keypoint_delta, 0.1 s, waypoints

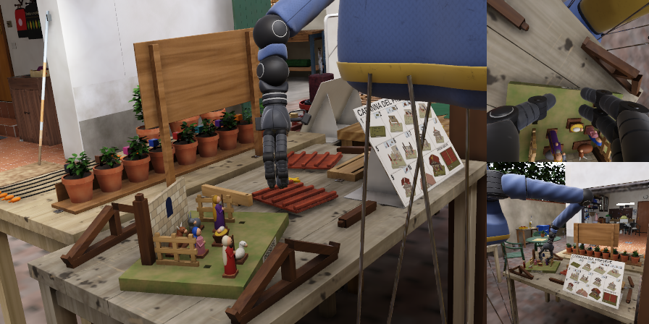R 51 396 1261, -3 94 -35, -15 -35 -92, 37, tips 0 -31 176, 15 29 178, -15 29 178. Base. Camera 554, -2 26 96, 100 9 0

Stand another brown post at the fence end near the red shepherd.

R520505499501503524515509512t500500500i500501500m500500500 B500500500
